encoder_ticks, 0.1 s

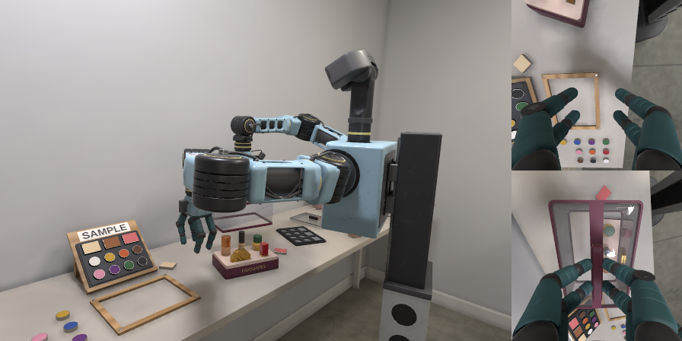R joints 114 19 -99 92 -68 88 100, 447 -21 264, 1 0 -100, -87 49 -1, 9, tips 18 -12 130, 19 13 131, -19 13 131, -19 -12 130. L joints 104 74 -102 123 -87 87 -149, 403 280 171, 2 -2 -100, -95 31 -3, 50, tips 18 33 131, 19 -34 131, -19 -33 131, -19 33 131. Torso joints 690. Base. Camera -129 924 497, 48 -87 -15, -87 -49 3
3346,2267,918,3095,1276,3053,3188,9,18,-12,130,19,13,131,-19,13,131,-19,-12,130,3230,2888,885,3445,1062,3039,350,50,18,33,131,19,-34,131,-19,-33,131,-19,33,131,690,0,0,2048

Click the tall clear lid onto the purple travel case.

3338,2217,915,3153,1278,3006,3326,0,18,12,117,19,-23,106,-19,-22,106,-19,22,107,3230,2888,885,3445,1062,3039,350,50,18,33,131,19,-33,131,-19,-32,131,-19,32,131,690,0,0,2048
